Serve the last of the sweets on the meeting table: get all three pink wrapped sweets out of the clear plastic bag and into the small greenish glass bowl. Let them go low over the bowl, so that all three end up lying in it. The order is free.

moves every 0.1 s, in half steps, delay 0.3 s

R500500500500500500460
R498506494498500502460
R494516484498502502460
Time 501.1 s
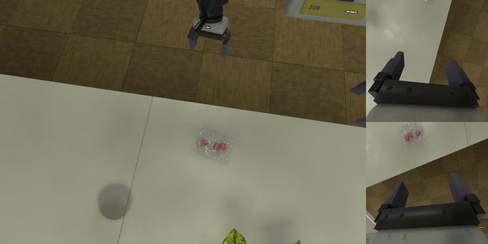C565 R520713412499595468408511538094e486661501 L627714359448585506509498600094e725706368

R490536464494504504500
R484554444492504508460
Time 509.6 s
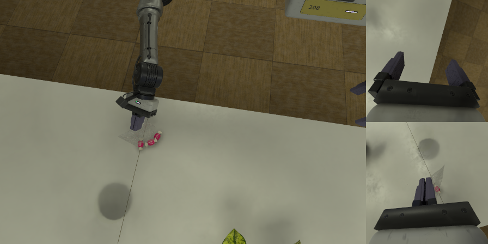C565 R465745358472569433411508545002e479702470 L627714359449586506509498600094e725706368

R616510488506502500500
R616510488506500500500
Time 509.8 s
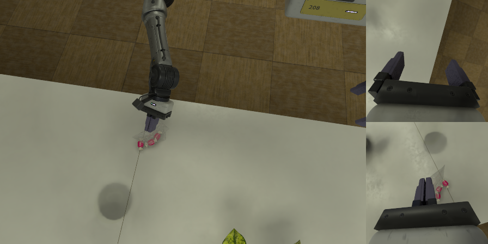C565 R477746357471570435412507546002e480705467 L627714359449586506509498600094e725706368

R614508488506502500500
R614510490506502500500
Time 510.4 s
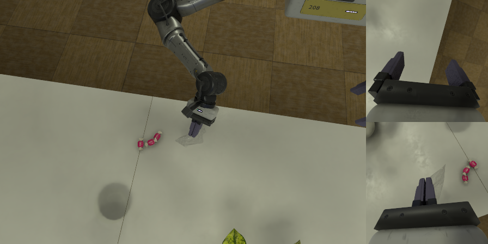C565 R512749354469574440413503549002e487720450 L627714359449586506509498600094e725706368

R572538496506502500500
R540556500
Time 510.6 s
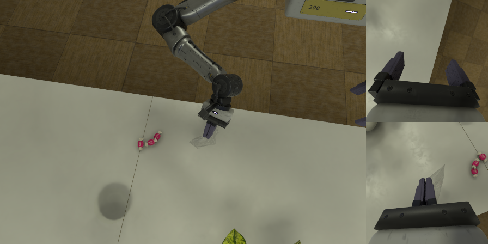C565 R524750352468575442413502549002e492725443 L627714359449586506509498600094e725706368

R502574508502500500500
R476584514
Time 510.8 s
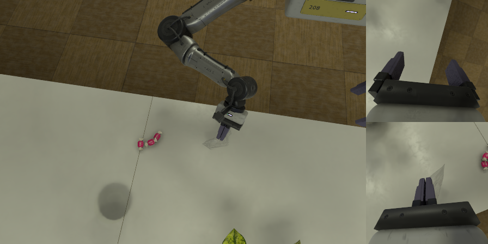C565 R535753351468576444413500550002e496730438 L627714359449586506509498600094e725706368

R458584518
R454578520
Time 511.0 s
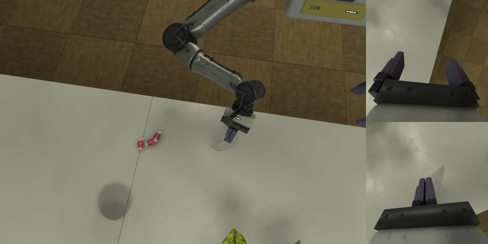C565 R537759351468576444414500550002e498733439 L627714359449586506509498600094e725706368

R452568520
R454560518
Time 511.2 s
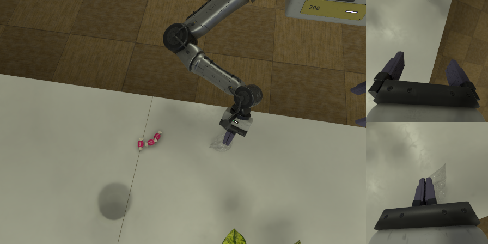C565 R534768353468577444414500550002e496734443 L627714359448585506509498600094e725706368

R464544514
R478528510
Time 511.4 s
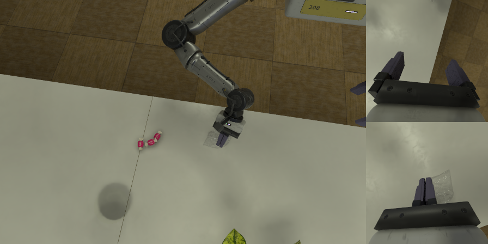C565 R528777356468577444413500550002e495734447 L627714359448585506509498600094e725706368

R490512504
hold
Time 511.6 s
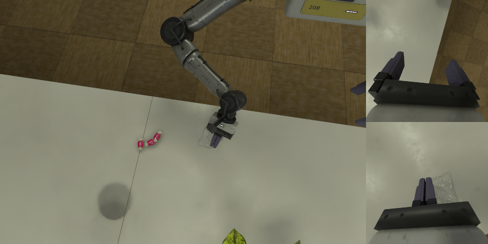C565 R524782357468577444413500550002e494734450 L627714359448585506509498600094e725706368

R500500500
hold
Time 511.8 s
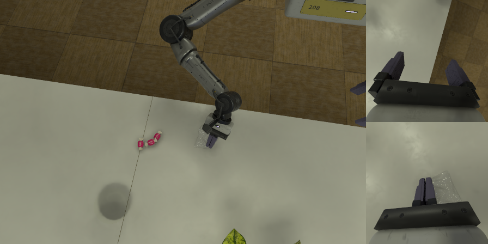C565 R522784358468576444413500550002e494734451 L627714359448585506509498600094e725706368

hold
hold
R502500498
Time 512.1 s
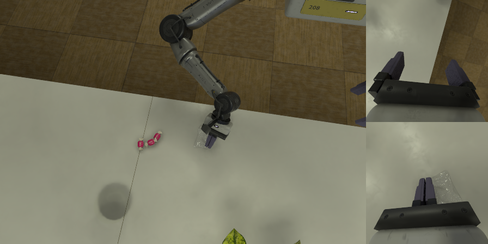C565 R522784358468576444413500550002e494734451 L627714359448585506509498600094e725706368

R506498490
R512496478
R522496462
R528498452
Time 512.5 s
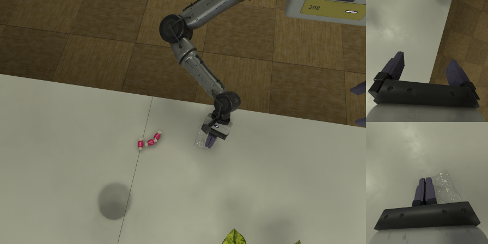C565 R522784358468577444413500550002e494734451 L627714359448585506509498600094e725706368

R528502456
R520504468
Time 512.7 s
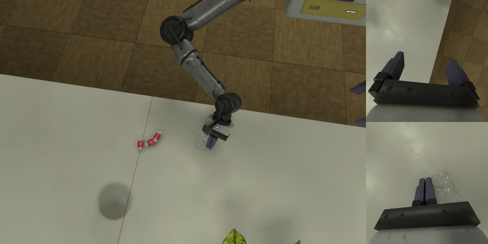C565 R524783355468577444413500550002e496735447 L627714359448585506509498600094e725706368

hold
R502500496
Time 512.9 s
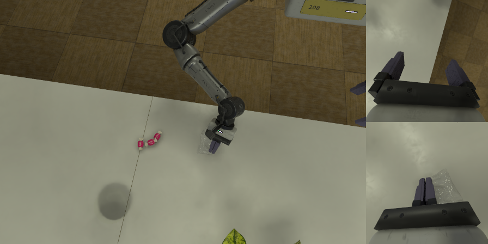C565 R528783349468577444413500550002e499737443 L627714359449586506509498600094e725706368

hold
hold
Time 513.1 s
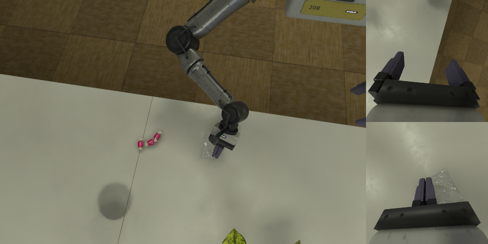C565 R529784347468577444413500550002e500738441 L627714359449586506509498600094e725706368

hold
hold
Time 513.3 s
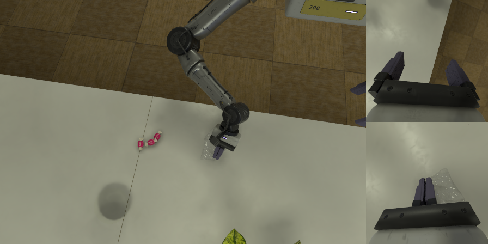C565 R529784347468577444413500550002e500738441 L627714359448585506509498600094e725706368

hold
hold
hold
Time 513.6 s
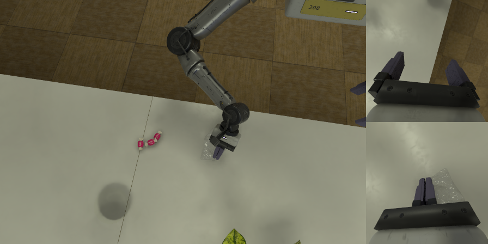C565 R529784347468576444413500550002e500738441 L627714359448585506509498600094e725706368

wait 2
R500500500500500500540
R500496500
R498488504
R494476506
R484462514500502500500
R474452524500504500500
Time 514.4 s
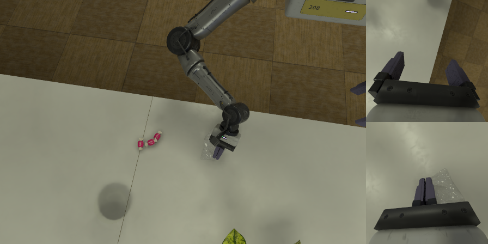C565 R529783347468576444413500550008e500738441 L627714359448586506509498600094e725706368

R458456540500508500500
R444468554500512500500
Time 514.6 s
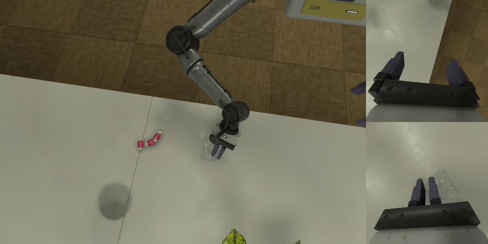C565 R527779348467576444414500550026e498736442 L627714359448585506509498600094e725706368

R432482568500516500500
R424492574500520500500
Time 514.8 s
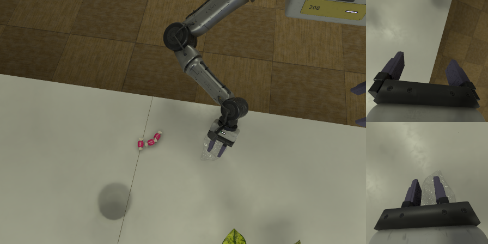C565 R524774352466576445415500553042e495732446 L627714359448585506509498600094e725706368

R422498578500522500500
R422498578500522500500
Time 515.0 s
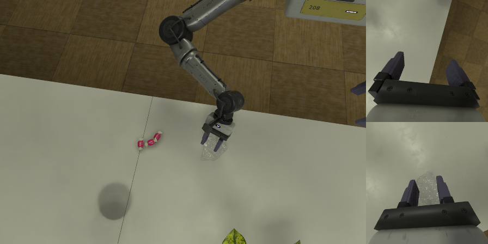C565 R519772357464576446417500556042e490728452 L627714359448585506509498600094e725706368

R420496578500522502500
R420498578500520502500
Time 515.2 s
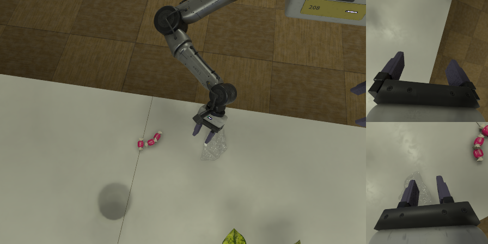C565 R509772367459576450423500563042e487723459 L627714359448585506509498600094e725706368

R420498580500522500500
R422498580500522500500
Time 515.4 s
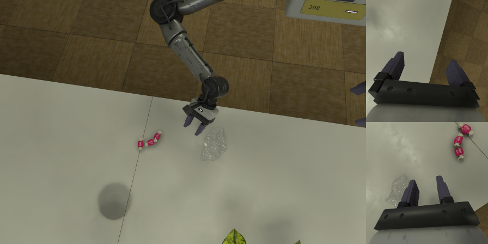C565 R501771375455576453428500569042e483717466 L627714359448585506509498600094e725706368

R424500576500520500500
R426506572500518500500
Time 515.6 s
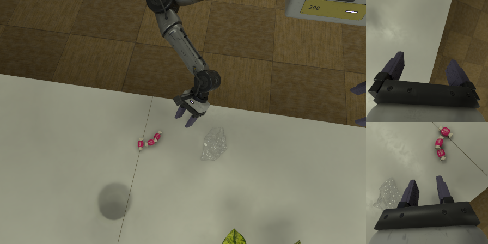C565 R494771381452576455432500573042e481709473 L627714359448585506509498600094e725706368

R436516564500514500500
R448524552500510500500
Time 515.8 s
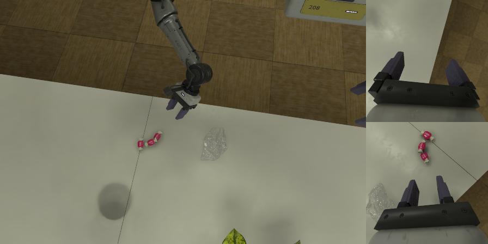C565 R486771389449576459438500578042e479701478 L627714359448585506509498600094e725706368

R468526536
R482522520
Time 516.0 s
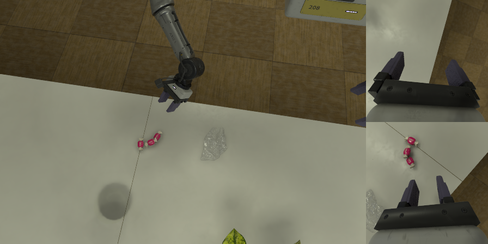C565 R477772398446576463443501582042e479694481 L627714359448585506509498600094e725706368

R492512508
hold
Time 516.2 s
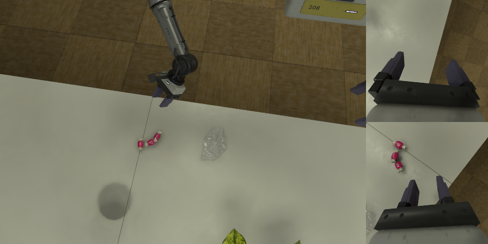C565 R474775402446576464445500584042e479692482 L627714359448585506509498600094e725706368

R500500500
hold
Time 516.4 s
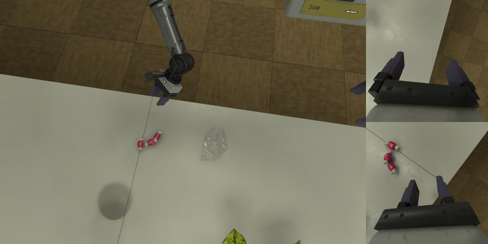C565 R473777403446576464445500584042e479692482 L627714359448585506509498600094e725706368

hold
hold
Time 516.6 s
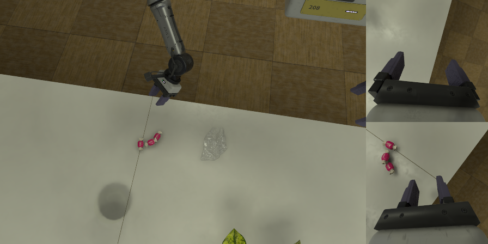C565 R472777404446576464445500584042e479692482 L627714359448585506509498600094e725706368

B504500500
B514500500
B530500500
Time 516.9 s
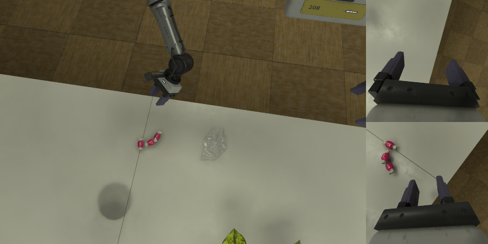C565 R473777404446576464445500584042e479692482 L627714359448585506509498600094e725706368

B545499501
B556499501
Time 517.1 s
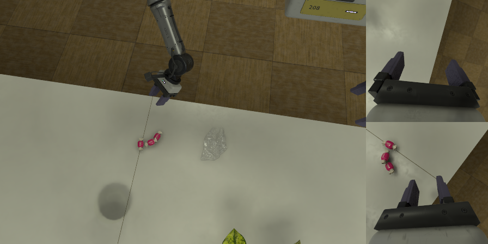C565 R472777403446576464445500584042e478692480 L627714358449585506509498600094e725706366

B561500501
B560500500
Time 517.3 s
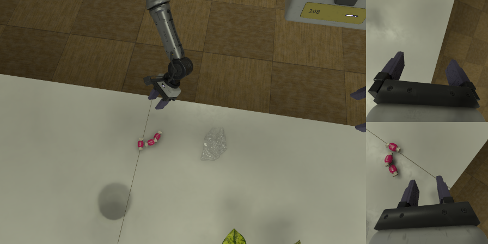C565 R470777391446576464445500583042e477692472 L625714346448586506509498600094e723706358

B554499500
B545499500
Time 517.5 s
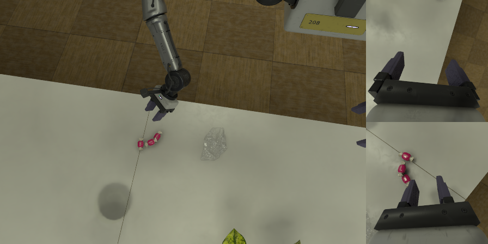C565 R468777380446576464445500583042e474692459 L623714336448585506509499600094e721706345

B531500501
B515500500
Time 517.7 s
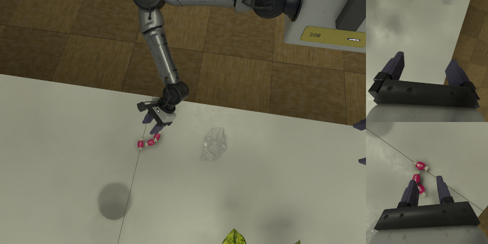C565 R466777366446576464445500583042e472692447 L620714322448585506509499600094e719706334

hold
hold
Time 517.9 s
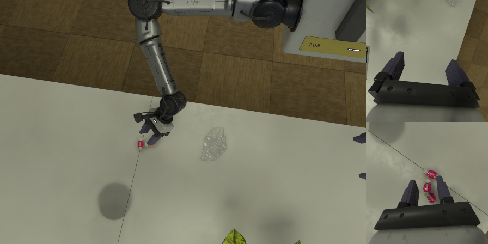C565 R464776359446576464445501583042e471692440 L619714315448585506509499600094e718706326

R498500504
hold
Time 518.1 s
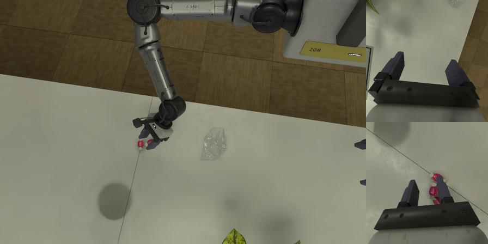C565 R465777360446576464445500584042e471692439 L619714316449586506509498600094e718706325

hold
hold
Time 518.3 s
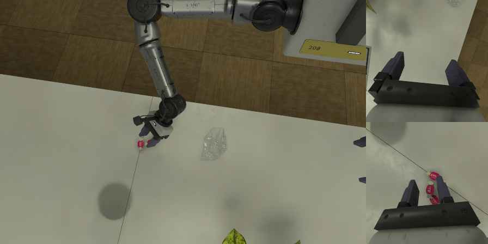C565 R465777361446576464445500583042e471692439 L619714317448585506509498600094e718706326

hold
R500506500
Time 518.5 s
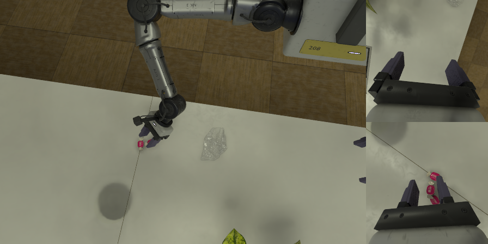C565 R465777360446576464445500583042e471692439 L619714317448585506509498600094e718706326

R500512500
R500524500502500498500
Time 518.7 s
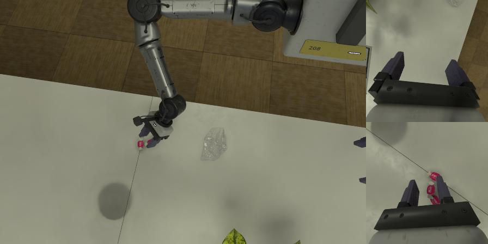C565 R465777361446576464445500583042e471692439 L619714317448585506509498600094e718706326

R500530502504500496500
R502534500504502496500
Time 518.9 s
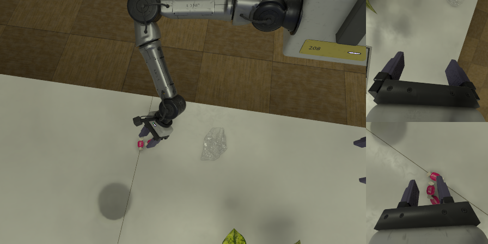C565 R465778360446576464445500583042e471693439 L619714317448585506509498600094e718706326

R500532500
R500528500502500498500
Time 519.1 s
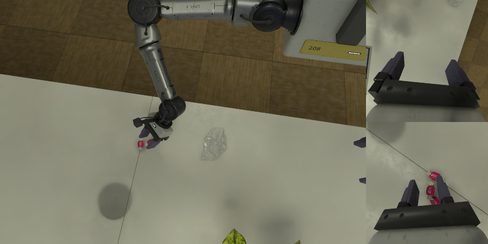C565 R465781361447577465445500583042e471695439 L619714317448585506509498600094e718706326

R500518502
R500508500500500498500
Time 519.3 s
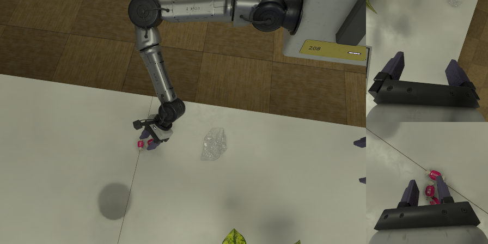C565 R465784360447578466446500584042e471698438 L619714317448586506509498600094e718706326

hold
hold
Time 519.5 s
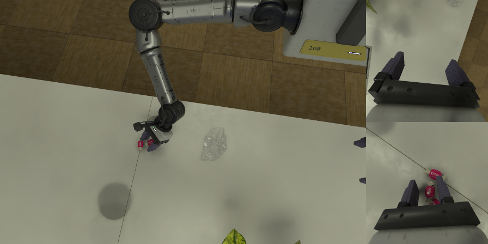C565 R465787361448578466445500584042e471699438 L619714317448585506509498600094e718706326

R500500500500500500460
hold
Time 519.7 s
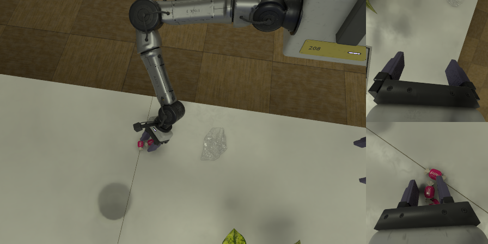C565 R465787361448578466445500584042e471699438 L619714317448585506509498600094e718706326

hold
hold
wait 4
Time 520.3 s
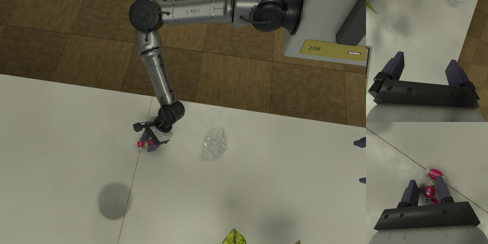C565 R465787361448578466445500584038e471699438 L619714317448585506509498600094e718706326

hold
hold
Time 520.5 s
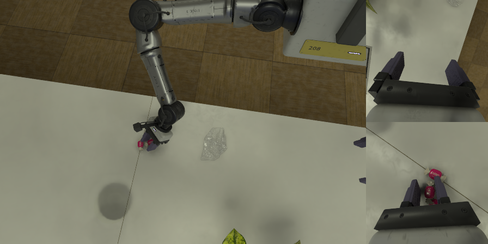C565 R465787361448578466445500584025e471699438 L619714317448585506509498600094e718706326

hold
hold
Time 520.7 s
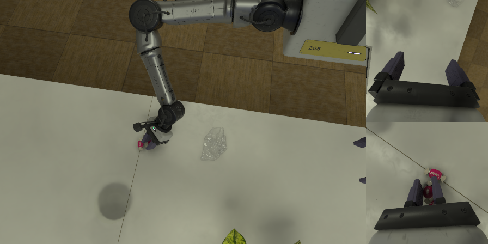C565 R465787361448578466445500584022e471699438 L619714317448585506509498600094e718706326

R500488498
R498476494
R490460480
R482450462
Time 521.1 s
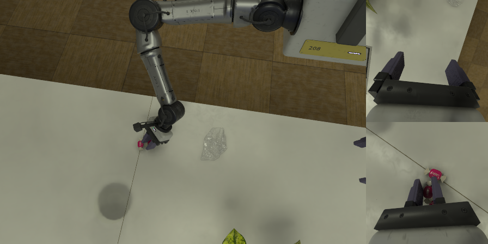C565 R465786361448578466445500584022e471699438 L619714317448585506509498600094e718706326

R472448440502500498500
R466452422
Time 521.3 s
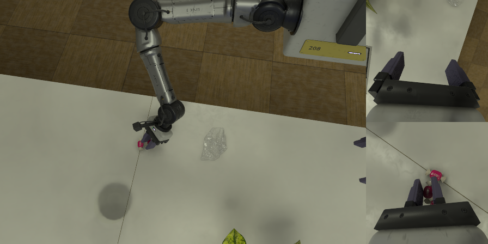C565 R463781358448578466445500584022e471697438 L619714317448585506509498600094e718706326

R462458410
R460462406500500498500
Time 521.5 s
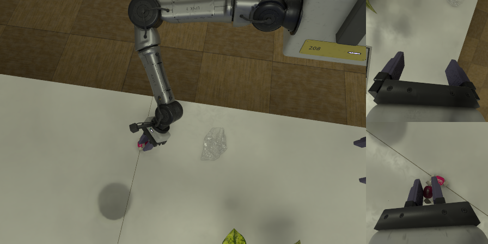C565 R461777353448579467445500584022e471697437 L619714317448585506509498600094e718706326

R458468404
R456472404502500498500
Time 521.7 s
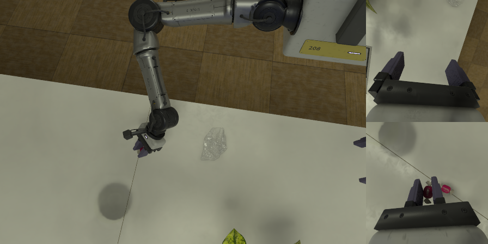C565 R457773344449579467446500584022e471702433 L619714317448585506509498600094e718706326

R456480402
R456488400500500498500
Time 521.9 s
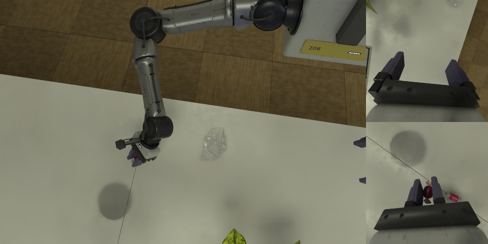C565 R452768332450580467445500584022e473707427 L619714317448586506509498600094e718706326

R456500400500500498500
R458508404
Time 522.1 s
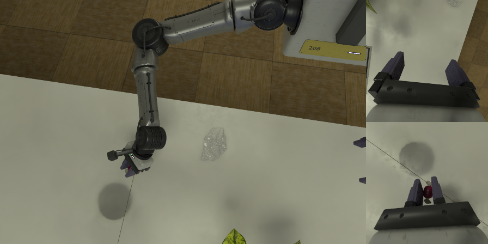C565 R447766322451581468445500584022e475713419 L619714317449586506509498600094e718706326

R464520418502500500500
R472532438
